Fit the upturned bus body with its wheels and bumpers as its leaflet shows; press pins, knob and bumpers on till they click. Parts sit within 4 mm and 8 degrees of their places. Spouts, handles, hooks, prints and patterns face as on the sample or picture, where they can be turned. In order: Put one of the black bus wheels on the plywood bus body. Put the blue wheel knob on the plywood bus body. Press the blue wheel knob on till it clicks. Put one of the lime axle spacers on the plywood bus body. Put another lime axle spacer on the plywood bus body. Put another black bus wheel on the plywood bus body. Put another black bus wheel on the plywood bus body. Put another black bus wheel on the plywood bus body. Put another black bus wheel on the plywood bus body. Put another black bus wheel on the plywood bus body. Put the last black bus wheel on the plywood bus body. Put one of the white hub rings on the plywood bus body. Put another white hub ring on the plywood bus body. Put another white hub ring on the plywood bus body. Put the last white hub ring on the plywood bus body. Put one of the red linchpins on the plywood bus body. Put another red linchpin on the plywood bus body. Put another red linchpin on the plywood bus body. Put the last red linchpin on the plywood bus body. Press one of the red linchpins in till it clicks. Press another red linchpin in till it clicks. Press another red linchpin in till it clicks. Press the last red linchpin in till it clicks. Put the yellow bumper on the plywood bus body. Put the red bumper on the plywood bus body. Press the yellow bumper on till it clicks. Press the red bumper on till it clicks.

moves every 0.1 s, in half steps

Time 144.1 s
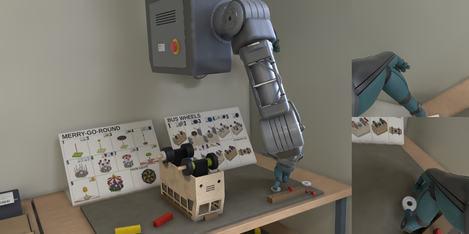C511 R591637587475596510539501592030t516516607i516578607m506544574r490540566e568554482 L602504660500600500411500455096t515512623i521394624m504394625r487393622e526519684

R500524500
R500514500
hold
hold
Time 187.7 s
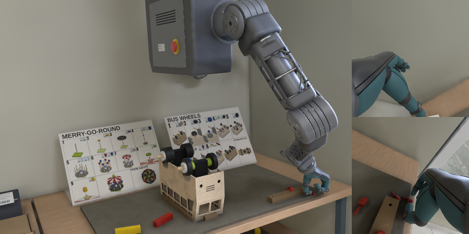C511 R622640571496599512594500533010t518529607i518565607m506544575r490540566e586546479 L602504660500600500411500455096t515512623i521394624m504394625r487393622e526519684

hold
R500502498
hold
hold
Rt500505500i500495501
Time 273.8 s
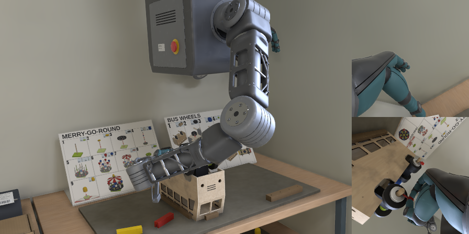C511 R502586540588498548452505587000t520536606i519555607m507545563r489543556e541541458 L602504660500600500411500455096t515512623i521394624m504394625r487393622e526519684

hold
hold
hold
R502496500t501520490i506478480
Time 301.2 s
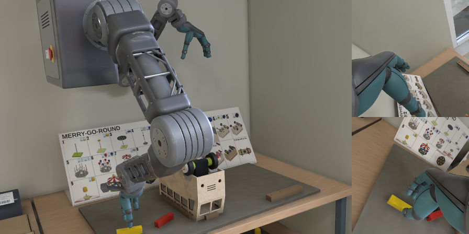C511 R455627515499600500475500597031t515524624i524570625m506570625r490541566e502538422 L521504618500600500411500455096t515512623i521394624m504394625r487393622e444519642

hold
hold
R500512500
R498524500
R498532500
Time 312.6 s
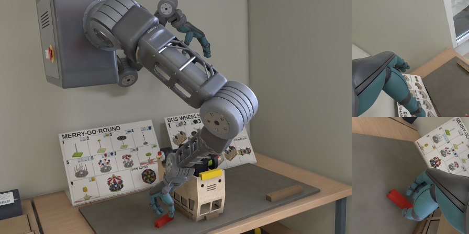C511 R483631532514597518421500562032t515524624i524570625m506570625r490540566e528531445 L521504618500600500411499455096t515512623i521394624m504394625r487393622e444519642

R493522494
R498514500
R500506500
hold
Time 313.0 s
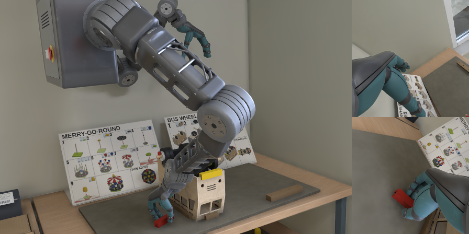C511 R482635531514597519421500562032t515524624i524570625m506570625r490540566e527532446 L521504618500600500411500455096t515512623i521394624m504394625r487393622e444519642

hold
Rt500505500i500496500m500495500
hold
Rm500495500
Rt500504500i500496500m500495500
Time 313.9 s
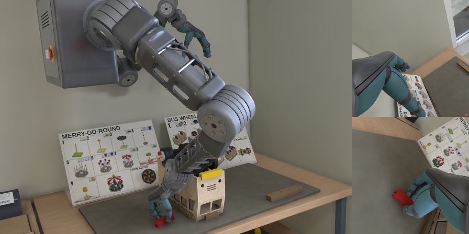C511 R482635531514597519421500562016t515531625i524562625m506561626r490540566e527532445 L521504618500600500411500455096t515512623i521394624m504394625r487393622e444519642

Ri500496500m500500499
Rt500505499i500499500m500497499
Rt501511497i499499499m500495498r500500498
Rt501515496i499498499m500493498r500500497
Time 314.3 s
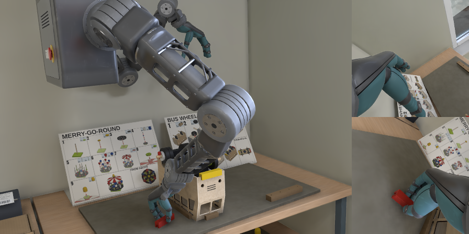C511 R482635531514597518421500562015t515531624i524561625m506560626r490540566e527532445 L521504618500600500411500455096t515512623i521394624m504394625r487393622e444519642

Rt501513496i499496498
Rr500500497
Rm500493497r500500497
hold
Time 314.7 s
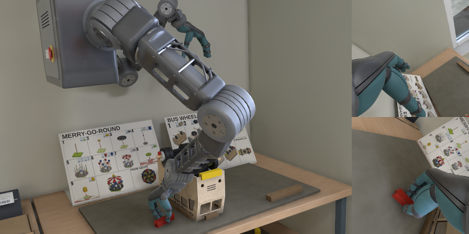C511 R482635531514597519421500562014t516532624i523561625m506560626r490540562e527532445 L521504618500600500411500455096t515512623i521394624m504394625r487393622e444519642

Rt500511497r500500497
R500496500
R500474500m499493497r500501497
R501446502
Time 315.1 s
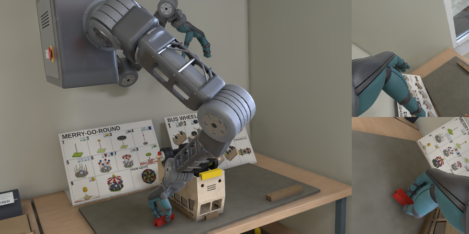C511 R482633531514597518421500562014t515532624i523561625m507560625r490541559e527532445 L521504618500600500411500455096t515512623i521394624m504394625r487393622e444519642

R503420513500502500500
R504404524500506500500r500501498
R503398536502510500500
R502398542502510500500
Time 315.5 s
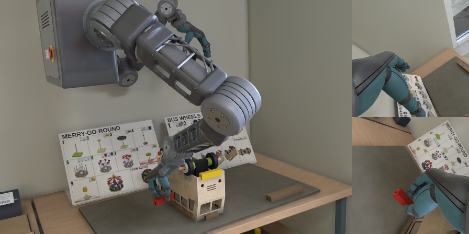C511 R483614535515597518424500565014t515532624i523561625m506560625r490542556e529527440 L521504618500600500411500455096t515512623i521394624m504394625r487393622e444519642

R502402548500512500500
R505404553500512500500
R506408559502512500500e516496533
R506414566502512500500e519498546
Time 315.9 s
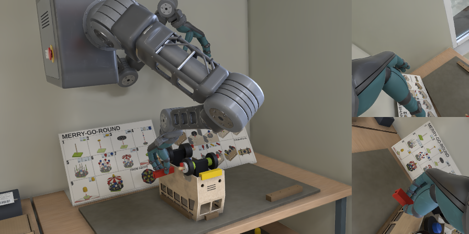C511 R484595546516597518429499571014t515532624i523561625m506560625r490542556e532526443 L521504618500600500411500455096t515512623i521394624m504394625r487393622e444519642

R505424578502514500500
R505436586502514500500
R506454597502512500500
R509468603502512500500
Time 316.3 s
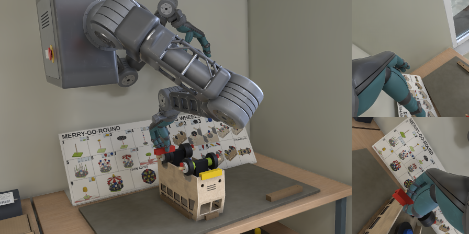C511 R485582563518597517436498577014t515532624i523561625m506560625r490542556e534528457 L521504618500600500411500455096t515512623i521394624m504394625r487393622e444519642

R510484608502512500500
R510494608502512500500
R508508607502510499500
R507518601502508499500
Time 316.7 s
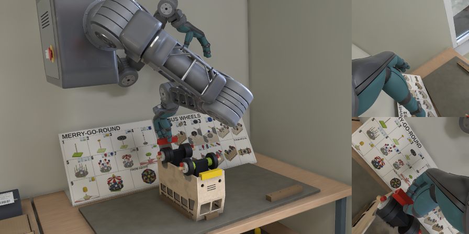C511 R487580585519597516443498582014t515532624i523561625m506560625r490542556e531531477 L521504618500600500411500455096t515512623i521394624m504394625r487393622e444519642

R506528574502506500500
R504530540502504500500
R501522513
hold
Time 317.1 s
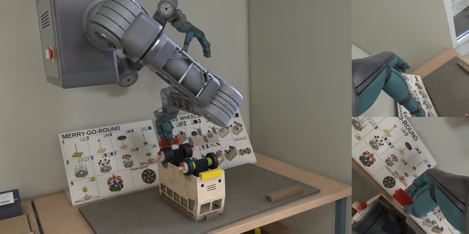C511 R488585596519597516445497584014t515532624i523561625m506560625r490542556e528533486 L521504618500600500411500455096t515512623i521394624m504394625r487393622e444519642

hold
R500500500
R500504500
R500522500
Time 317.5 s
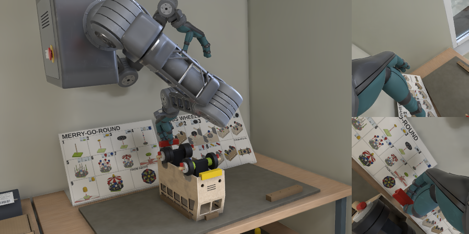C511 R488586596519597516445497583014t515532624i523561625m506560625r490542556e527533486 L521504618500600500411500455096t515512623i521394624m504394625r487393622e444519642

R500540498500498498500
R499542498
R498532500
R500518500t500511497i500496499m500492496r500501500
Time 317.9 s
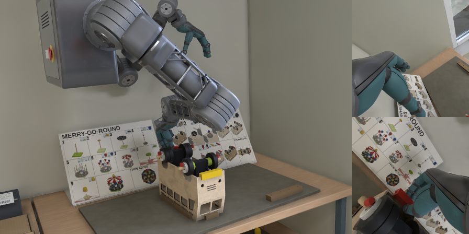C511 R488594596520597517444497583014t515532624i523561625m506560625r490542556e526536485 L521504618500600500411500455096t515512623i521394624m504394625r487393622e444519642

hold
hold
hold
hold
R501502502
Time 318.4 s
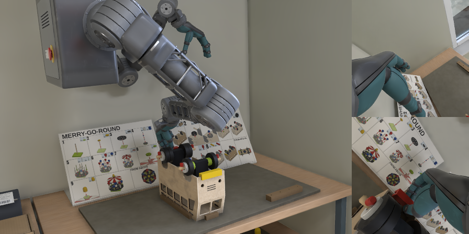C511 R488594595520597517444497583014t515532624i524561625m507559625r490543556e525536485 L521504618500600500411500455096t515512623i521394624m504394625r487393622e444519642

R501506502
R500508500
R498510500
R500512500
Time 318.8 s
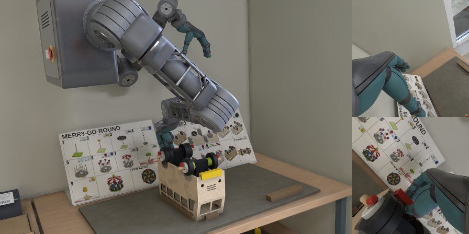C511 R488596596520597517444497583014t515532624i524561625m507559625r490543556e525536485 L521504618500600500411500455096t515512623i521394624m504394625r487393622e444519642

R500512500
R500510500
R500510500
R500510500
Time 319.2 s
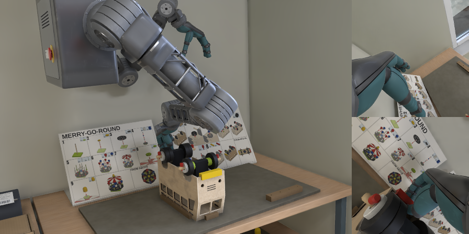C511 R488598596520597517444497583014t516532624i524561625m507559625r490543556e524537485 L521504618500600500411500455096t515512623i521394624m504394625r487393622e444519642

R500510498
R500510498
R500500500
hold
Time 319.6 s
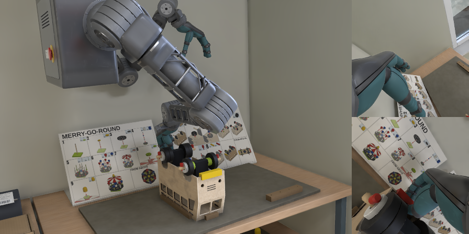C511 R488598596520597517444497583014t515532624i524561625m507559625r490543556e524537485 L521504618500600500411500455096t515512623i521394624m504394625r487393622e444519642

hold
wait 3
Rt500510498i499498500m499494498
R500500498t500504499i500499500m500497499
Rt500499500i500501500m500501500
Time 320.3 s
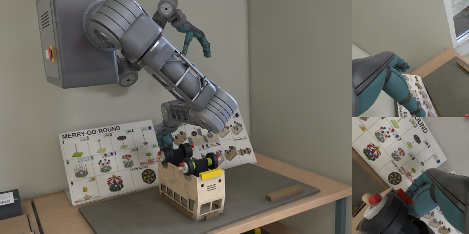C511 R488598596520597517444497583015t515531625i524561625m507560625r490543556e524537485 L521504618500600500411500455096t515512623i521394624m504394625r487393622e444519642

Rt500497500i500503500m500503500
Rt500495500i500505500m500505500
Rt500494500i500506500m500508500r500499504
Rt500496500i500504500m500506500r500499505
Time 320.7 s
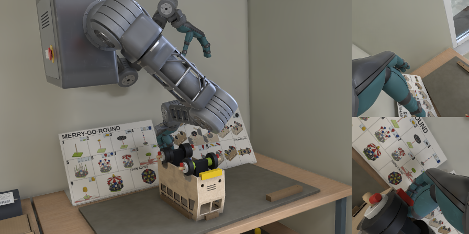C511 R488598596520597517444497583026t515526625i524567625m507566625r490542558e524537485 L521504618500600500411500455096t515512623i521394624m504394625r487393622e444519642

Rr500499505
Rr500499505
Rr500499505
Rr500499504
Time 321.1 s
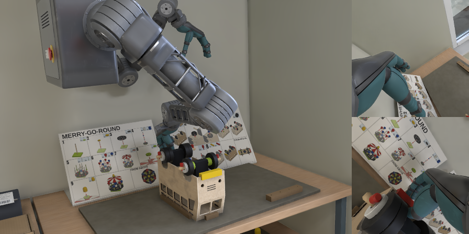C511 R488598596520597517444497583028t515525625i524568625m507568625r490541564e524537485 L521504618500600500411500455096t515512623i521394624m504394625r487393622e444519642

Rt500501500
hold
R500498500
R500480498
R503456495500500502500
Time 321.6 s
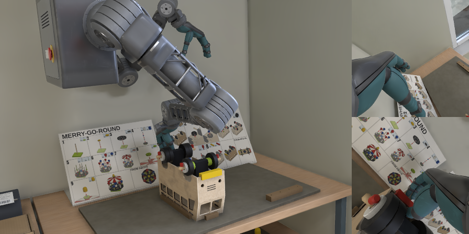C511 R488595595520597517444497583028t515526625i524568625m507568625r490541565e524537485 L521504618500600500411500455096t515512623i521394624m504394625r487393622e444519642

R516434477503506505500
R528426455505514512500
R540434434508520517500
R543446426512522518500
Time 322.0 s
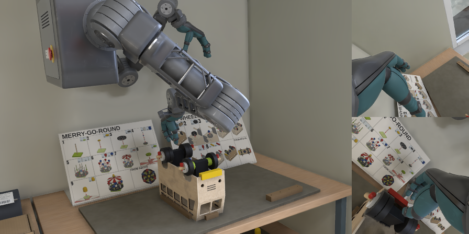C511 R494581586513597520454489588028t515526625i524568625m507568625r490541565e529534474 L521504618500600500411500455096t515512623i521394624m504394625r487393622e444519642

R533468444509516513500
hold
R500498498
R500500502
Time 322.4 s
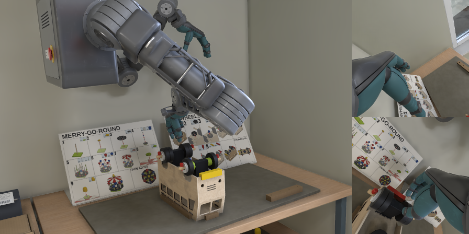C511 R497578581510597522459484590028t515526625i524568625m507568625r490541565e530533463 L521504618500600500411500455096t515512623i521394624m504394625r487393622e444519642

hold
Rt509504500i501509501m500503501r500499501
Rt535520494i502528500m500516505r500499513
Rt550540480i503554489m500547501r498517543
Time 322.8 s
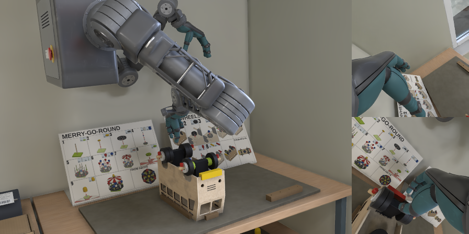C511 R497579580511597522459484590032t536535623i525585627m507578629r490539573e530533463 L521504618500600500411500455096t515512623i521394624m504394625r487393622e444519642

Rt543556464i502561475m498573483r494566552
Rt509561455i500545475m498563476r493597524
Rt493543465i499522484r495585494
Rt494518483i500509492m499513489
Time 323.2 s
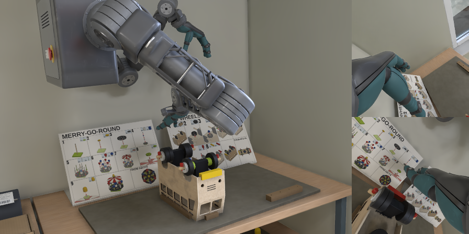C511 R497579581511597522459484590030t562599577i526640601m505648607r483634608e530533463 L521504618500600500411500455096t515512623i521394624m504394625r487393622e444519642

Rt498504496i498496504m499503497
Rt499488508i492469522m499475515r500490507
Rt489475513i491436528m499421513r503444517
Rt476462511i493418518m502399477r506408491
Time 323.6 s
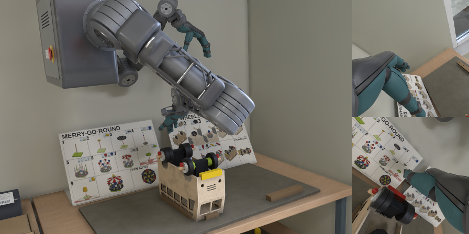C511 R497579581511597522459484590000t555585587i518599626m503598625r484606619e530533463 L521504618500600500411500455096t515512623i521394624m504394625r487393622e444519642

Rt465455497i498436504m503423456r506418458
Rt473468493r505455448
Rt483482493i501488497m501495484
Rt492492498i501495499m500498493
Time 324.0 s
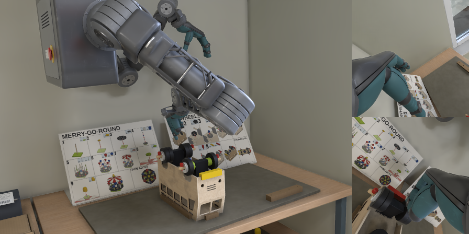C511 R497579581511597522459484590000t524547582i517550625m506544579r490540568e530533463 L521504618500600500411500455096t515512623i521394624m504394625r487393622e444519642

R500500498500502502500t497498498i501496499m500500495r500500496
R515490475504510507500t498498499i500498500m500500496
R533480444511520515500t499499499
R545478421513526520500
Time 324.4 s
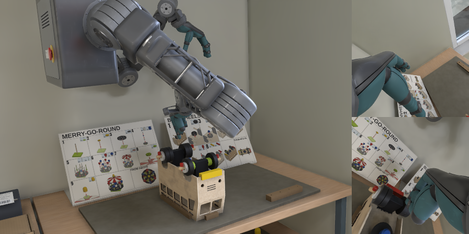C511 R501576573506597525469478592000t521544580i517547624m506544574r490541566e530533455 L521504618500600500411500455096t515512623i521394624m504394625r487393622e444519642

R545484419514526520500
R545494421514526520500
R547504421514526520500
R547514421513526522500
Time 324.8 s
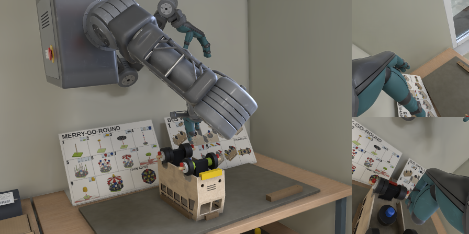C511 R510575557498594534490466594000t521544580i517547624m506544574r490541566e525527432 L521504618500600500411500455096t515512623i521394624m504394625r487393622e444519642

R545522421513526522500
R545532421513526522500
R545542419514526520500
R547552421514526520500
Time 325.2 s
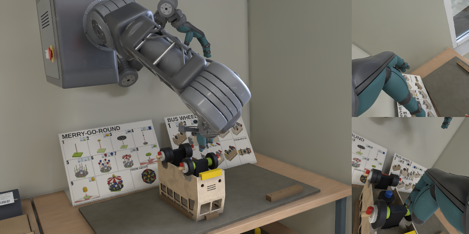C511 R519582541491589544513458590000t521544580i517547624m506544574r490541566e519519416 L521504618500600500411500455096t515512623i521394624m504394625r487393622e444519642

R542560426512524518500
R530558446509518513500
R515548473506512508500
R506528493503506505500
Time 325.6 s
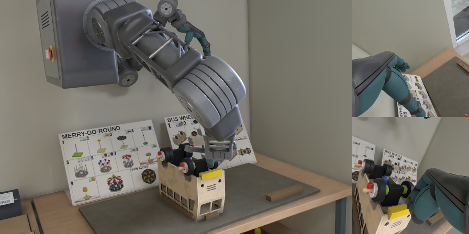C511 R524592532489586550527454584000t521544580i517547624m506544574r490541566e516516411 L521504618500600500411500455096t515512623i521394624m504394625r487393622e444519642

R500512498
hold
hold
R499506504
